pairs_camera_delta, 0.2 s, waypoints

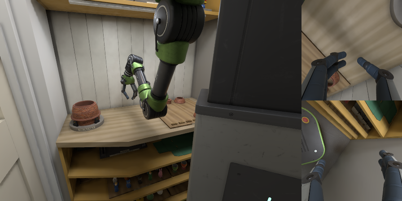R 476 294 697, 10 70 71, 38 -68 62, 126, tips 0 -75 146, 12 74 147, -12 74 147. L -136 -24 942, 11 96 26, -92 0 39, 26, tips 0 22 145, 12 -21 147, -12 -21 146. Base. Camera 1239, 0 -95 -32

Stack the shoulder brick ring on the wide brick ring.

R: position x=+0 y=+0 z=+0 rotation rx=+0.0 ry=+0.0 rz=+0.1 index index_x=+0 index_y=+0 index_z=+0 middle middle_x=+0 middle_y=+0 middle_z=+0 | L: position x=+60 y=+4 z=+36 rotation rx=-0.7 ry=+4.8 rz=-1.6 grip=+1 thumb thumb_x=+0 thumb_y=+0 thumb_z=+0 index index_x=+0 index_y=+0 index_z=+0 middle middle_x=+0 middle_y=+0 middle_z=+0 | base forward=+0 left=+0 turn_left=+0.0
